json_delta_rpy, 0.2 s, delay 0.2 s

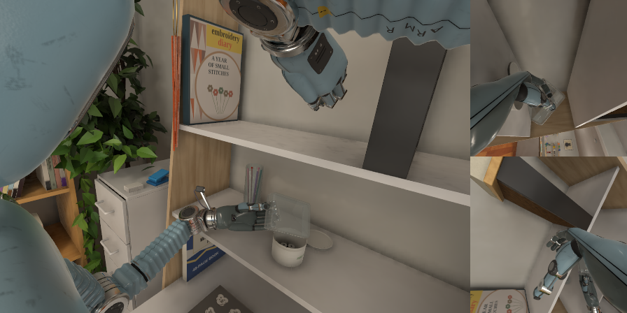R 461 10 523, 51 86 6, 79 -45 -42, 108, tips 16 23 126, 25 155 127, 7 155 127, -11 156 122, -28 156 103. L 550 88 167, -25 -80 55, -90 40 16, 0, tips 20 -83 125, 25 -100 125, 5 -96 122, -11 -109 123, -27 -112 106. Camera 68 -189 478, 73 62 -29, 66 -75 6

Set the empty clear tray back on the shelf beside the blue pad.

{"left": {"position": {"x": -8.3, "y": 19.4, "z": 11.2}, "rotation": {"roll": 8.4, "pitch": -5.1, "yaw": 0.7}}}
